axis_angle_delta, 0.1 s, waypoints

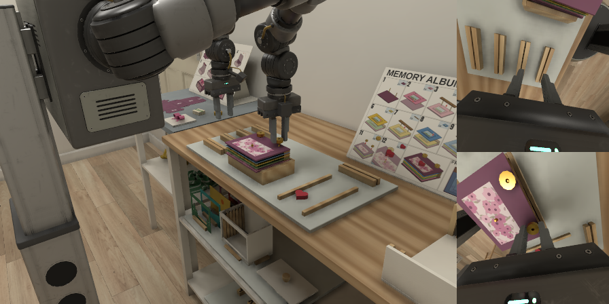R 505 -77 118, 1 1 -100, 97 -24 1, 23. L 479 172 133, 0 0 -100, -100 -1 0, 36. Base. Camera -115 -812 512, 47 78 -41, 84 -54 -5

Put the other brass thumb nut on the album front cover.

right position: 0.0 0.0 -0.6; rotation: -0.69 0.14 -0.71 0.6; gripper: 0.0
left position: 0.0 0.1 0.0
base: 0.0 0.0 0.0
